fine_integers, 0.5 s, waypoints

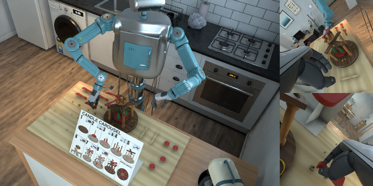R 433 -206 978, 0 0 -100, 94 -34 0, 1, tips 15 35 124, 16 59 126, 7 44 64. L 478 237 1181, 0 0 -100, -10 100 0, 21, tips 16 -29 125, 24 -64 125, 7 -65 126. Base. Camera 1481 278 2264, -70 -12 -70, -24 97 8
43301,-20626,97843,25685,18081,32,99,1513,3512,12413,1570,5854,12564,658,4367,6426,47834,23670,118052,-1535,31372,27,2060,1556,-2897,12464,2375,-6450,12499,671,-6465,12566,0,0,0

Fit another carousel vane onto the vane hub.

36791,-16615,107496,28585,13066,21,0,1589,4316,12187,1689,5090,12338,658,4467,6226,47858,23704,118038,-1406,31385,-39,2128,1571,-2846,12414,2374,-6412,12499,673,-6456,12566,-52,-20,0
